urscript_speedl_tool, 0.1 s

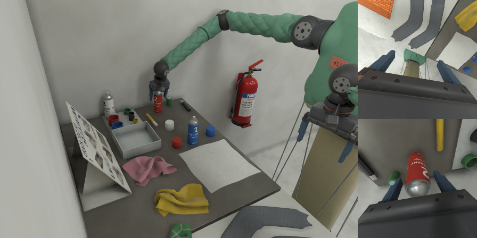R -102 734 1368, -12 97 23, -89 0 -46, 82. L 426 454 570, 0 100 0, -65 0 76, 110. Base. Camera 838, 2 55 84, 100 -3 0

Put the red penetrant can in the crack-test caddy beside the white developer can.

speedl(in_tool([-0.004, 0.005, 0.000, 0.02, 0.02, 0.00]), a=5) # right
rq_move(158) # right
speedl(in_tool([0.000, 0.000, 0.000, 0.00, 0.00, 0.00]), a=5) # left
rq_move(0) # left
set_base([0.000, 0.000, 0.00])
